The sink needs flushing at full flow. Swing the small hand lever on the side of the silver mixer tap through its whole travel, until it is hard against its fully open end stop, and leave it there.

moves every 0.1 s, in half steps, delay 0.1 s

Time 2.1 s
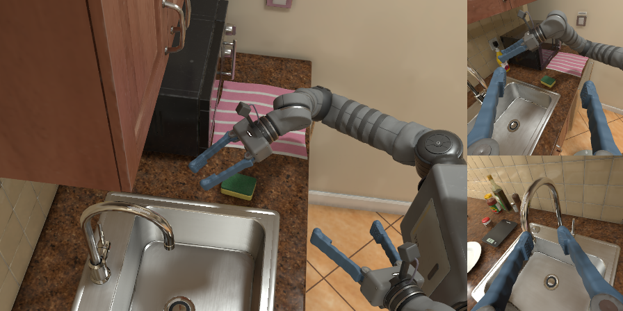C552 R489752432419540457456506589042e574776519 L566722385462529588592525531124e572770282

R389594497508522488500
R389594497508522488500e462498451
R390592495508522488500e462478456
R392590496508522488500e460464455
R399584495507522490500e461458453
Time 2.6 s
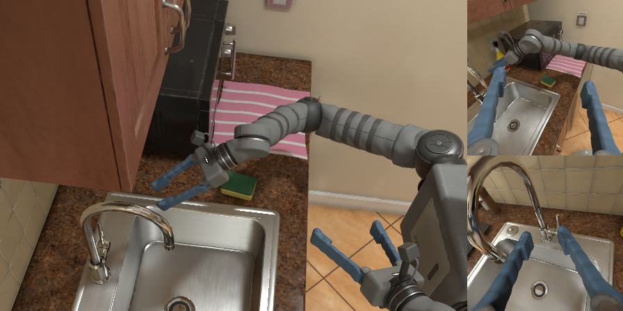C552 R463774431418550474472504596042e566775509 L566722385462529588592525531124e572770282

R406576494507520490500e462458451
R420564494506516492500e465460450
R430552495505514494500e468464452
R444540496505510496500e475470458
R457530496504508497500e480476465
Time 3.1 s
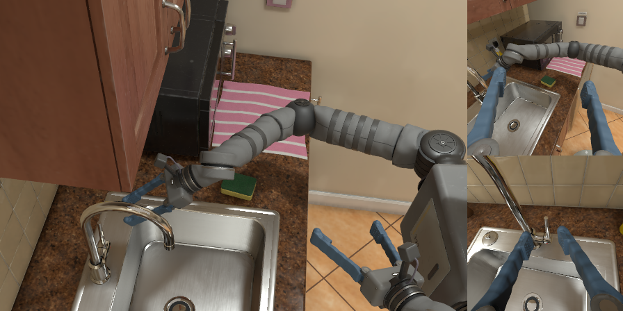C552 R448786430418555485482500598042e559767499 L566722385462529588592525531124e572770282

R472518497
R487510500501504498500
R496502498
hold
hold
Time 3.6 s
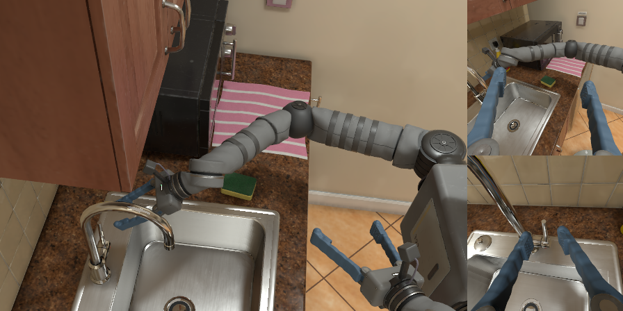C552 R445788429418556487484500599042e557765495 L566722385462529588592525531124e572770282

R498502499
R488510498e497494494
R475520496500500500496e492490485
R461530493e490496472
R453536491500500500491
R448540491
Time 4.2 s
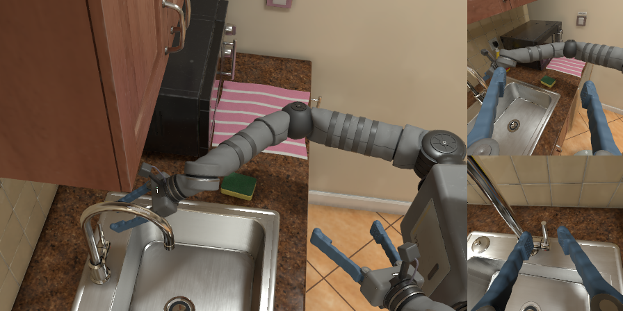C552 R440792428418556487484500599033e556764491 L566722385462529588592525531124e572770282

R450540492500500500497
R458536494
R467528494
R479516496
hold
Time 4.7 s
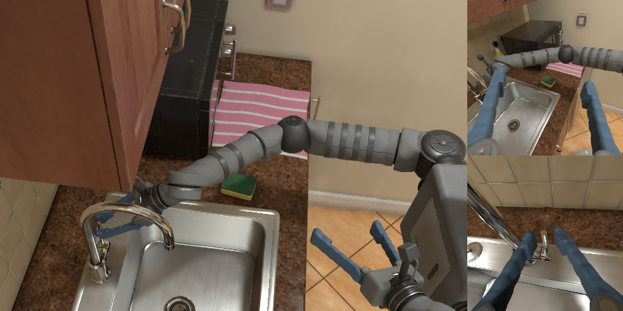C552 R431799427419557487484500599030e553768482 L566722385462529588592525531124e572770282

hold
R500500500499500502477
hold
hold
hold
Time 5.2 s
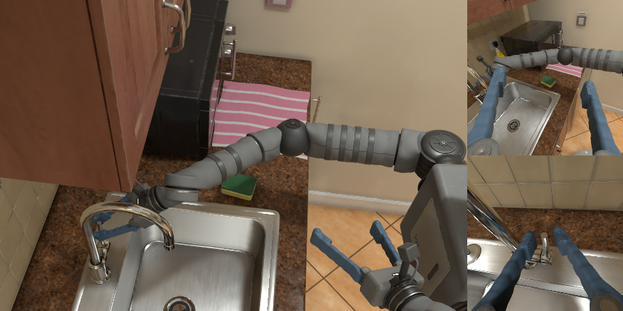C552 R431799426418556487484500599012e553768482 L566722385462529588592525531124e572770282

hold
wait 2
R506500501502498501500
R516500499504496500504
R528502499508496502500
R538506497510494503500
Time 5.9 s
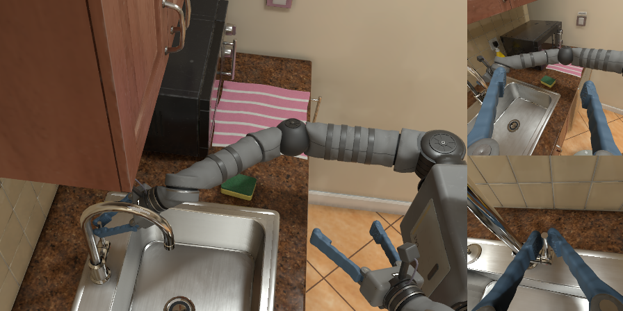C552 R432799426418555486483498598011e554768484 L566722385462529588592525531124e572770282

R539510498510494503500
R539514498508492502500
R539516498509494500500
R535518498509494500500
R530518500
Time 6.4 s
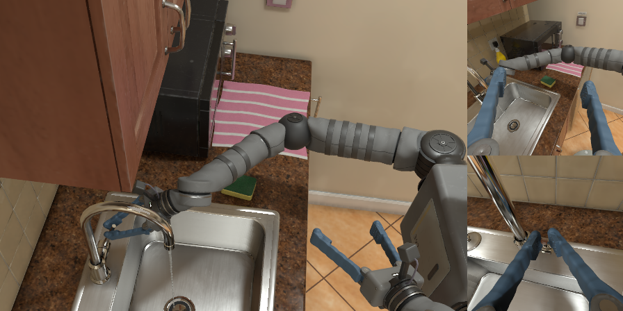C552 R439801425417554486479492597011e556770490 L566722385462529588592525531124e572770282

R525518499506496501500
R522518500504496500500
R520516501504496500500
R514514503
R510512503503498499500
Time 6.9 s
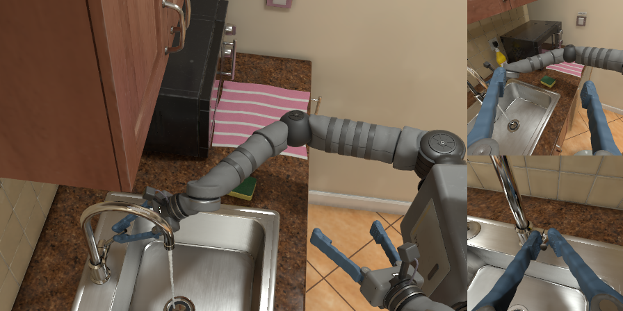C552 R443804425416553486476488596011e557771493 L566722385462529588592525531124e572770282

R510510503
hold
hold
R508510502
hold
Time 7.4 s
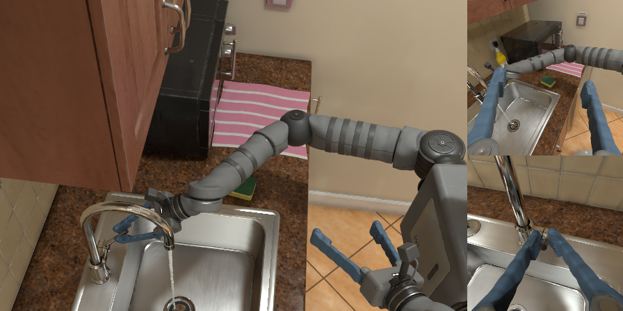C552 R443804425416552486475487596011e557771493 L566722385462529588592525531124e572770282

hold
hold
hold
hold
hold
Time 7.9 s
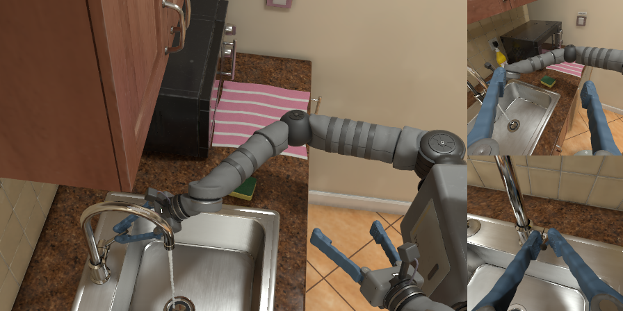C552 R443804425416552486475487596011e557771493 L566722385462529588592525531124e572770282

R508510502501500498521
hold
hold
hold
R500500500501500498507
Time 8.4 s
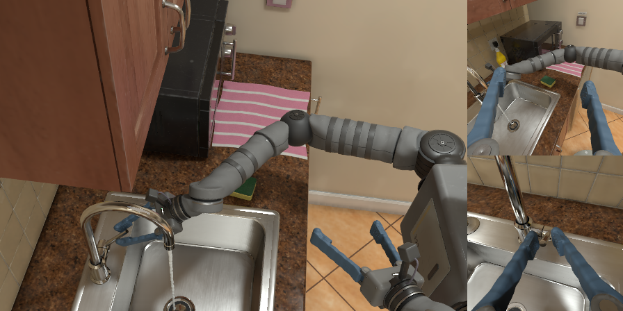C552 R444805425416553486476487596032e558772494 L566722386462529588592525531124e572770282

R511490501499500497500
R531476505496500498511
R556456509493500496500
R578440515491500495510
R592430518490500493500
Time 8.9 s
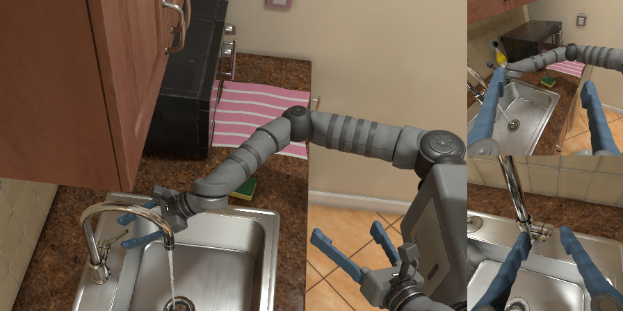C552 R450800426417554485475489596055e560769500 L566722385462529588592525531124e572770282

R599428522490500493506
R603430524490500493500e540454570
R600432525490500493500
R587442523492500494500
R570454518494500495500
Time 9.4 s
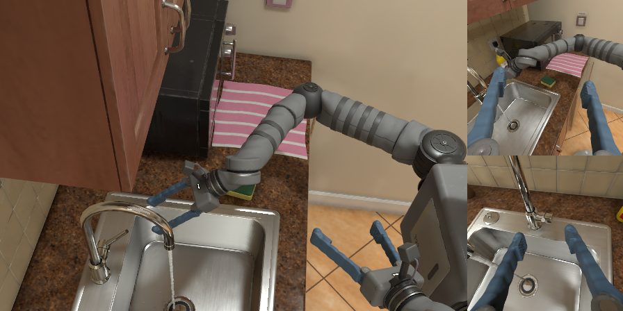C552 R471786431419556481475497597065e568760515 L566722385462529588592525531124e572770282

R545470512
hold
hold
hold
hold
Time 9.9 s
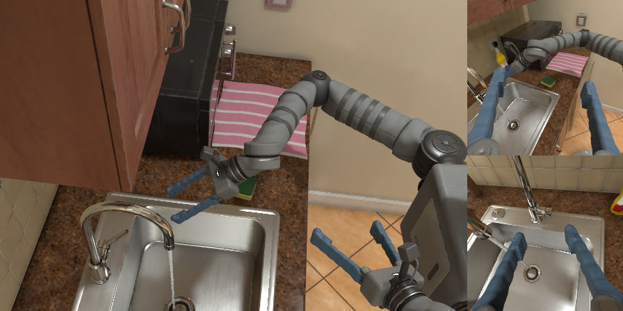C552 R478781434420557480475500597065e570758518 L566722385462529588592525531124e572770282

hold
R500500500
hold
hold
hold
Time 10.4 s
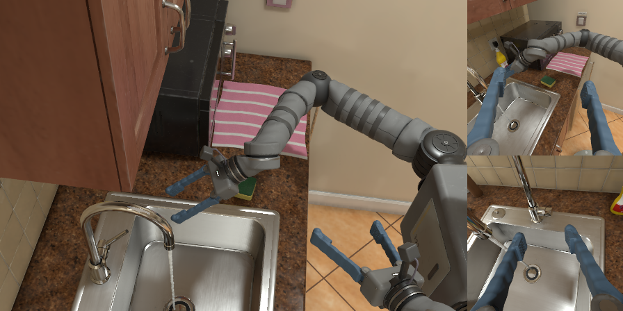C552 R478781434421557480475500597065e570758518 L566722385462529588592525531124e572770282

hold
hold
hold
hold
hold
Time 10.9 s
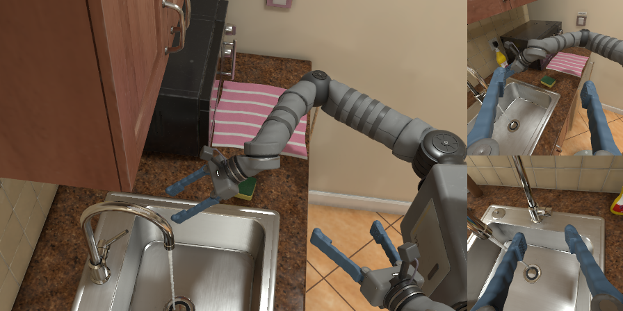C552 R478781434420557480475500597065e570758518 L566722385462529588592525531124e572770282

hold
hold
hold
hold
hold
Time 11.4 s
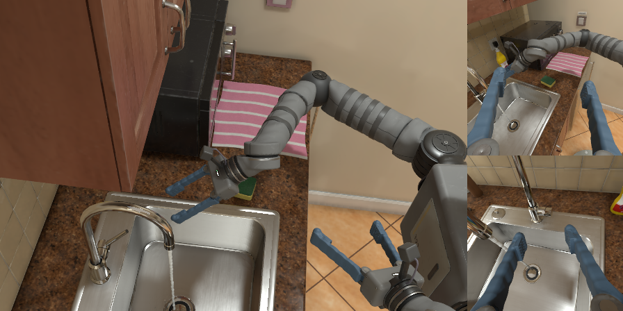C552 R478781434420557480475500597065e570758518 L566722385462529588592525531124e572770282

done
